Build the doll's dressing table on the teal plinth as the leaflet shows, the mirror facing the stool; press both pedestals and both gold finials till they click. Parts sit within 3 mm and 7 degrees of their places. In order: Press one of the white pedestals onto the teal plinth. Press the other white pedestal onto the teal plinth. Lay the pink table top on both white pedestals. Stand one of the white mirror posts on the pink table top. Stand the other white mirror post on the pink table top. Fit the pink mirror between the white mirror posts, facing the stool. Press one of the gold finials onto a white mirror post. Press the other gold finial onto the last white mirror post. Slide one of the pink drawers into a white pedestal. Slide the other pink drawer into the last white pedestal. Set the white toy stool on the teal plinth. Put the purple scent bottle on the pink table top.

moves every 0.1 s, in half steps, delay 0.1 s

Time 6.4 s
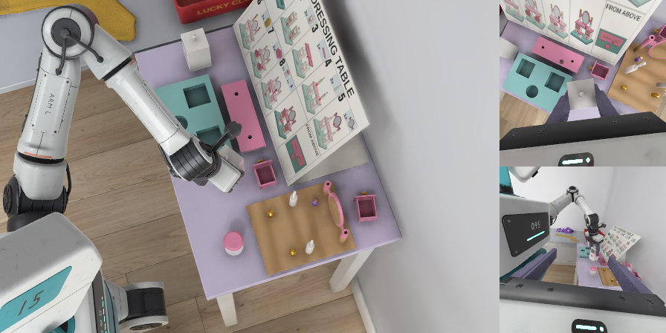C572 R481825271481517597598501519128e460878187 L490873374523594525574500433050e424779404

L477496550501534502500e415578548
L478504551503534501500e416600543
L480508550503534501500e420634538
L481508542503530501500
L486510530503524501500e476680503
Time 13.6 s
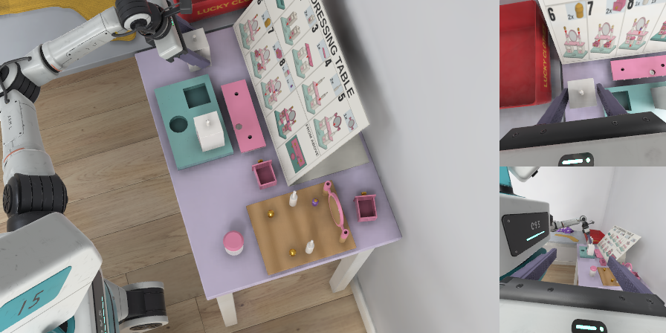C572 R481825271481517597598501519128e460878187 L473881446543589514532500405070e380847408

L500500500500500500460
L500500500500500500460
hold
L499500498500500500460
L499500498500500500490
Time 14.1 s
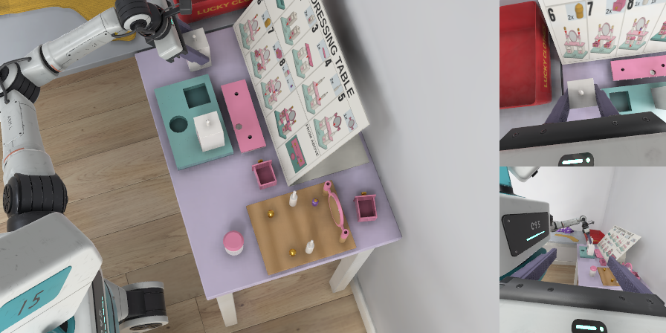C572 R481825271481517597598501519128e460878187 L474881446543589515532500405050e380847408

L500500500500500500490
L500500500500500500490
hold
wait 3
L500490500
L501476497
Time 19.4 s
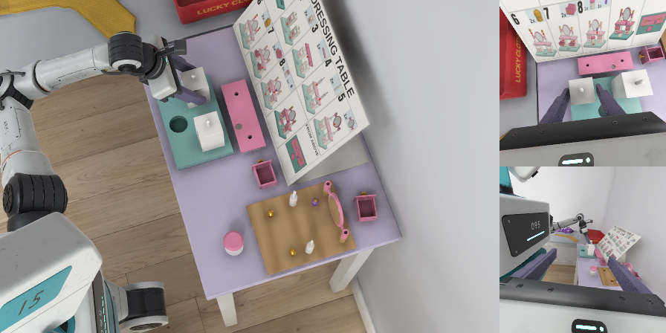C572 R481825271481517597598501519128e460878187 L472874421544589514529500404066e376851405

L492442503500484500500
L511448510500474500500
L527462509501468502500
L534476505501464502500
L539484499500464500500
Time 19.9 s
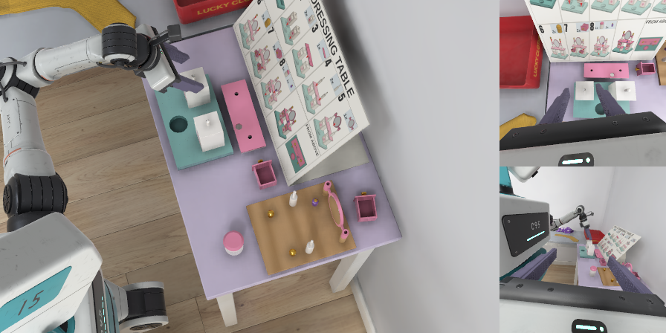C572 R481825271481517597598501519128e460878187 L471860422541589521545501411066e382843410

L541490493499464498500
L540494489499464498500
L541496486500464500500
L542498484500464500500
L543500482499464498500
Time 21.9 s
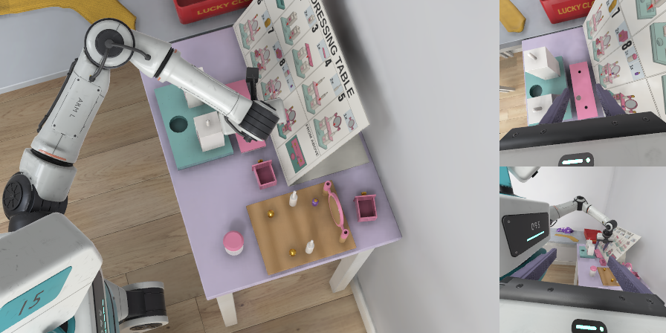C572 R481825271481517597598501519128e460878187 L498878406489589544597500524066e441791403

L502502499
hold
hold
L496524509
L494546518
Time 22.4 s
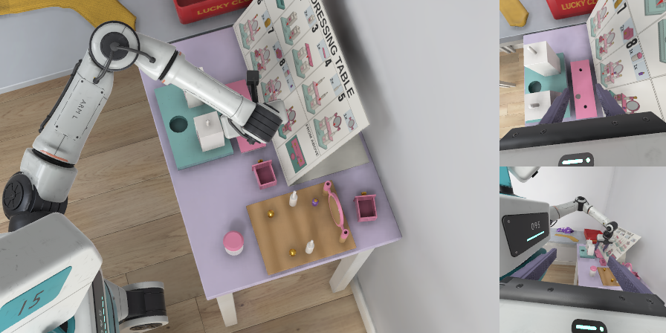C572 R481825271481517597598501519128e460878187 L499880406488589544596500528066e442792402

L494550520e504512502
L495540515e505500497
L498522508e505498497
hold
hold
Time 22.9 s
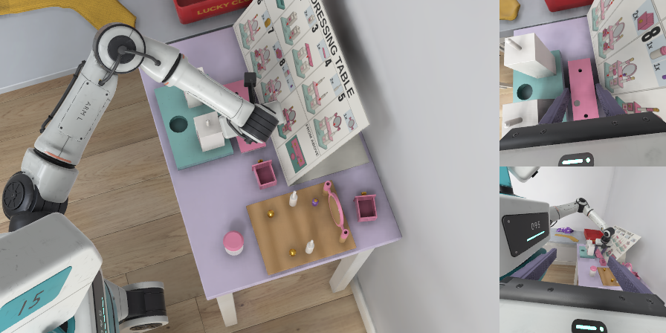C572 R481825271481517597598501519128e460878187 L497890410487589544596500528066e444794402

hold
L500498500500502500460
L500500500500502500460
L500500500500500500460
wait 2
L500500500500500500490
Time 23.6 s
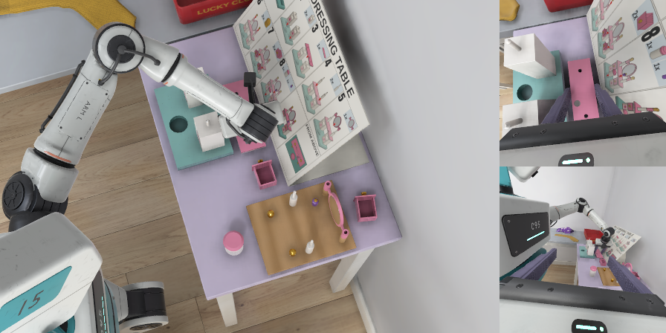C572 R481825271481517597598501519128e460878187 L497890410488589544596500527057e444794402

L500500500500500500490
L500500500500500500490
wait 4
L500486500
L500468500
L497442507
L494420513
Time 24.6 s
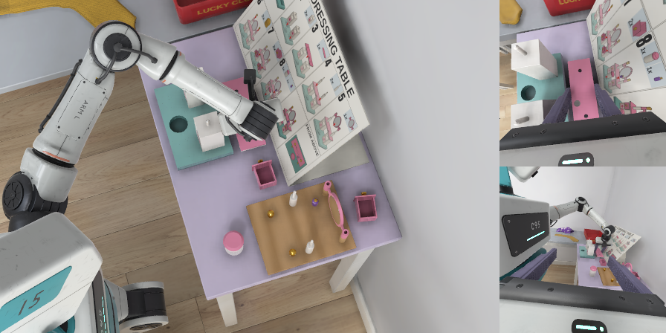C572 R481825271481517597598501519128e460878187 L497885410488589544596500527057e442792403

L487406517500498500500
L482402516e456474509
L467406516e449482513
L448422511
L429462495501498502500
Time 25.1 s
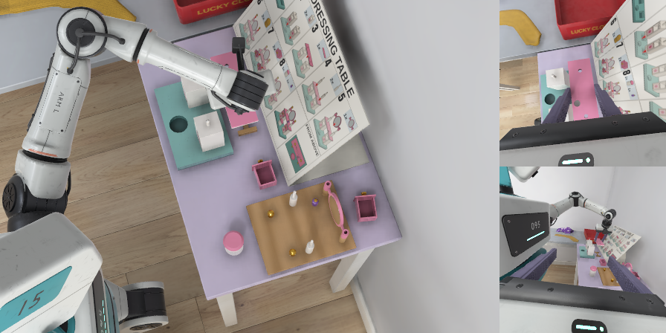C572 R481825271481517597598501519128e460878187 L491859414488589544596499527057e430785405

L421500479
L435516475
L456516478
L477510486
hold
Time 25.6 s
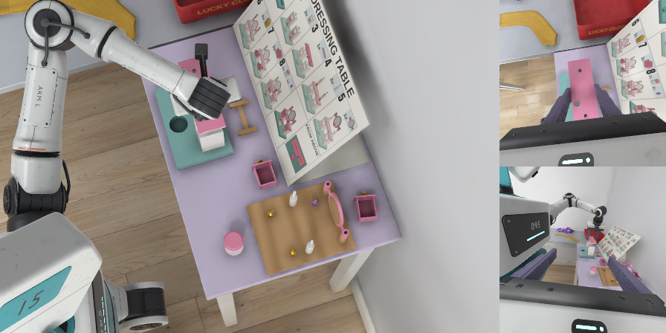C572 R481825271481517597598501519128e460878187 L475859409488589544596499528057e416788410

hold
hold
L500506500
L499512498500498500500
L499514498
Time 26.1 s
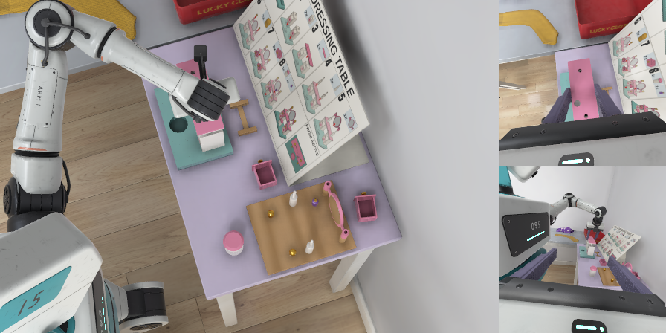C572 R481825271481517597598501519128e460878187 L475860409487589544596500529057e416788410

L500516500
L500520500
L499522498e503514505
L500518500
L500514500
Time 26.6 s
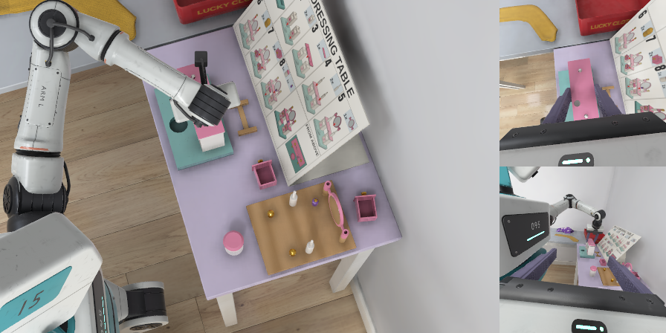C572 R481825271481517597598501519128e460878187 L475865409487589544596500529057e417790411

L500508500
hold
hold
L500502500500500500510
L500502500500500500509
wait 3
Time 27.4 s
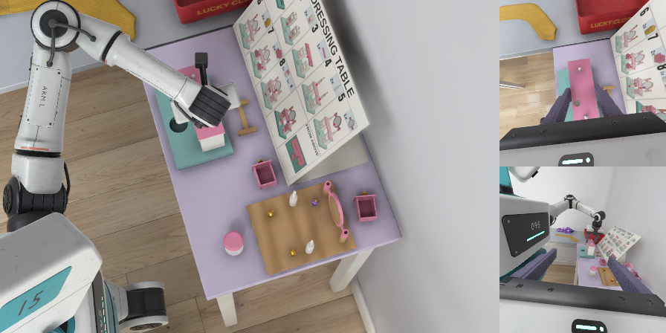C572 R481825271481517597598501519128e460878187 L475867409487589544596500529068e417791411

L500500500
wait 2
L505478490500502500500
L513456475500506500500
L528454459500518500500
L541466449500532500500
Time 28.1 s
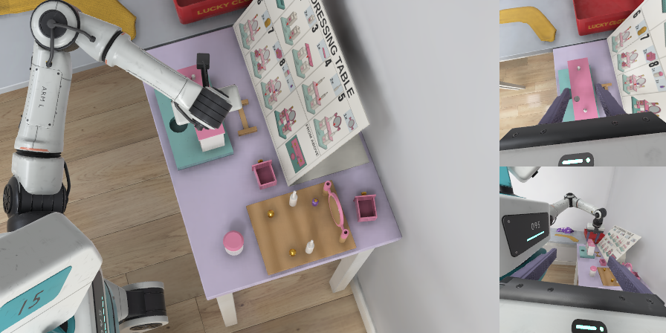C572 R481825271481517597598501519128e460878187 L477861405489589544597500525066e418788410

L548474444500538500500
L549478443498538501500
L551484442498538501500
L551486442499536498500e534484479
L551490442499536498500
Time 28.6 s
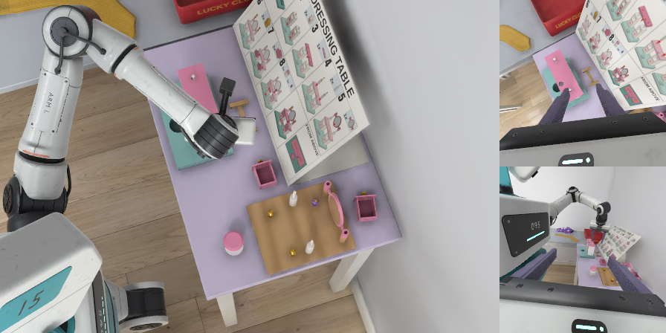C572 R481825271481517597598501519128e460878187 L490854390504589546600501490066e427779403

L550496441498538501500
L550502441498538501500
L550508441499538498500
L549514443499538498500
L547522443499538498500e533508484
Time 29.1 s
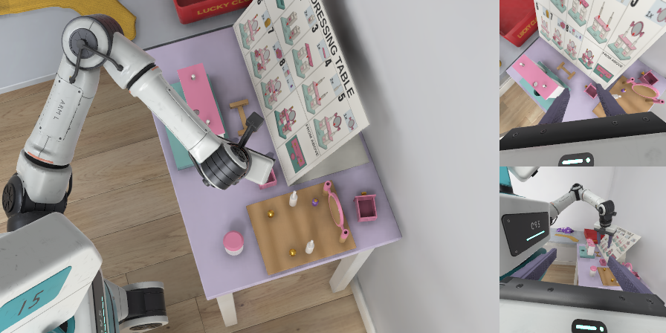C572 R481825271481517597598501519128e460878187 L504855373520589541590501456066e437775396

L547526443499538498500
L546532445497538499500
L543534447497536499500
L539534452500534500500
L529526463499526498500
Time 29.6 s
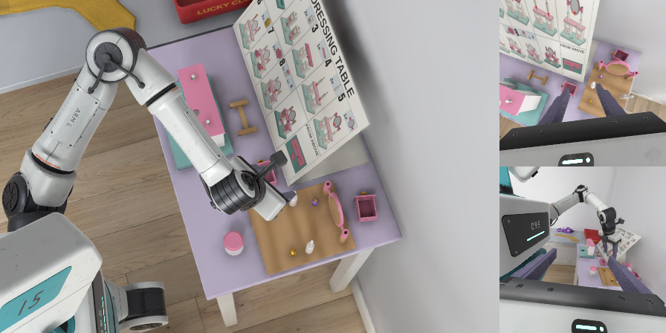C572 R481825271481517597598501519128e460878187 L516863358532589532569501428066e446777390

L519520474499518498500
L509510488
hold
L500500500
hold
L501504502500500500462
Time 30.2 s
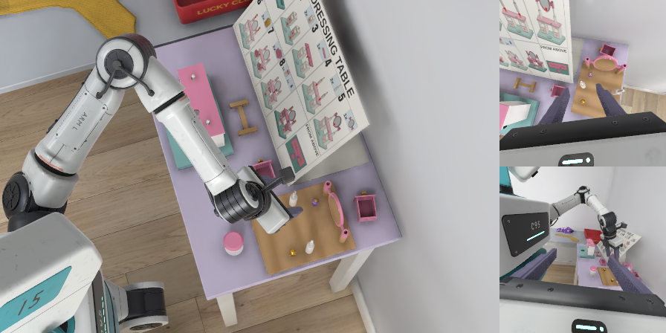C572 R481825271481517597598501519128e460878187 L520866354536589528560500420066e450779388

L506522506e509516506
L514544510
L518560514
L519564516
L517556516
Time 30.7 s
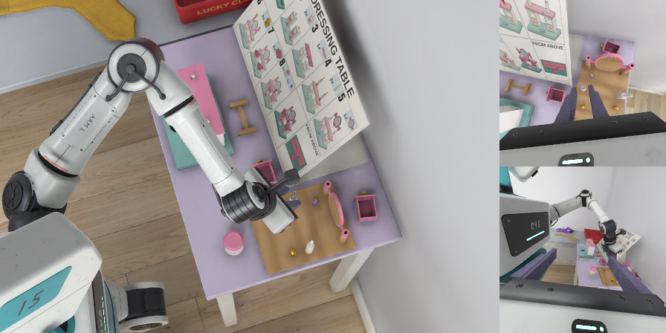C572 R481825271481517597598501519128e460878187 L523877356536589528561500420028e454783389

L514540510
L507520503
hold
hold
L500500500500502500472
hold
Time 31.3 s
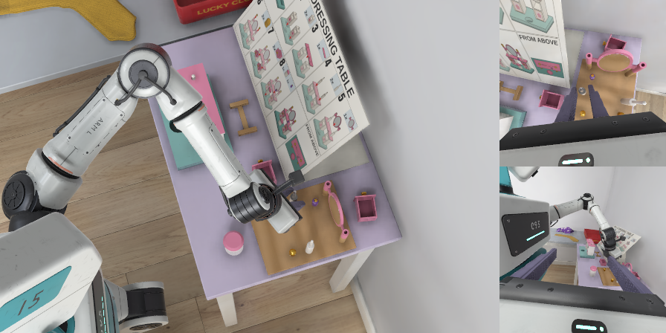C572 R481825271481517597598501519128e460878187 L525884358536589528560500420028e457787388

hold
hold
hold
hold
hold
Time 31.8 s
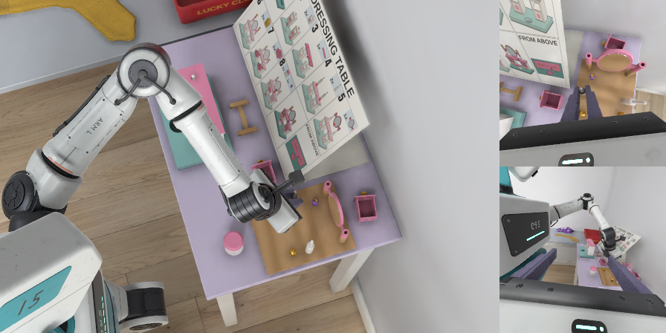C572 R481825271481517597598501519128e460878187 L525884358536589527560500420015e457787388

hold
L500490500
L500478500
L500468500
L496462505e481490512
L484460527
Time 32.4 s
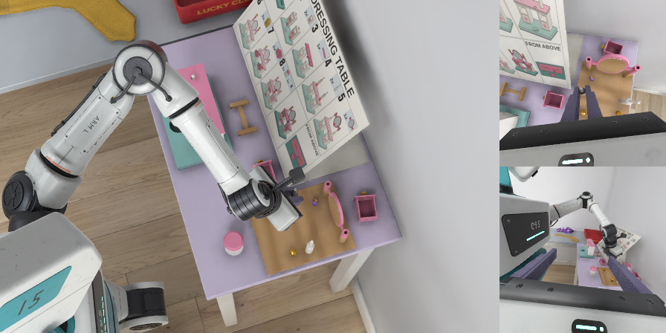C572 R481825271481517597598501519128e460878187 L525879358537589527560500420015e455785389

L468458551
L459456566
L455452571
L453454572
L450456571e414524551
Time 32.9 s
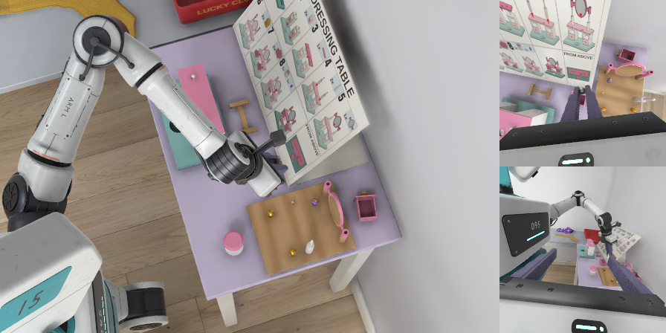C572 R481825271481517597598501519128e460878187 L516866373537589527559499420015e438783400

L447460573e412534548
L445462574501498502500e412542543
L441468575
L438474574
L435478573
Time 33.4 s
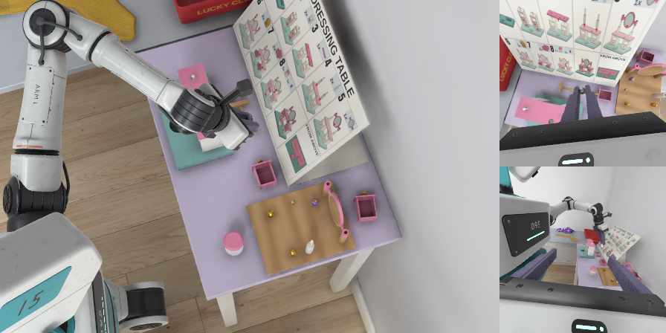C572 R481825271481517597598501519128e460878187 L500856393537589527560499420015e413794413

L432484573
L430490572
L428496570
L431498567
L437500561e471586483
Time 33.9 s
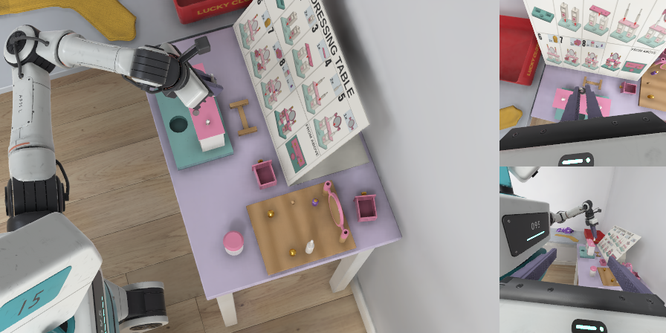C572 R481825271481517597598501519128e460878187 L482853412537589526559499420015e395825417

L449500546e474554485
L463500532e482528490
L481500519e491510496
Le497500499
hold
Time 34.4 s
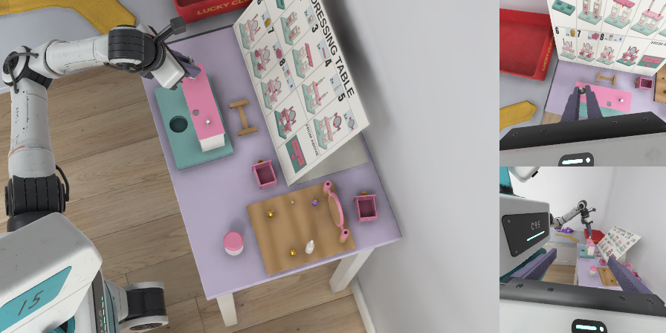C572 R481825271481517597598501519128e460878187 L471853421536589527560500420015e389840413

hold
L501504502
L501508502
L501510502
L501512502
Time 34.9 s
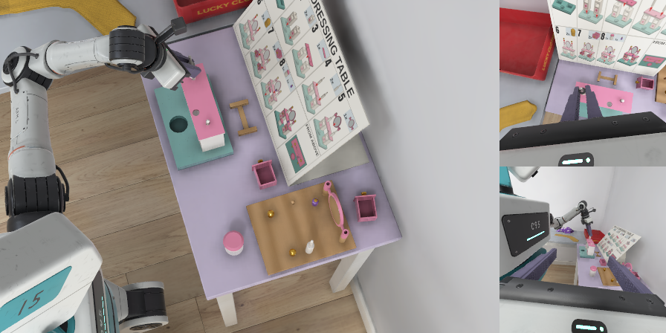C572 R481825271481517597598501519128e460878187 L472854421536589528560500420015e389840413

L500514500
L500514500e489502497
L500512500e487496498
L500508500e490496499
Le493498500
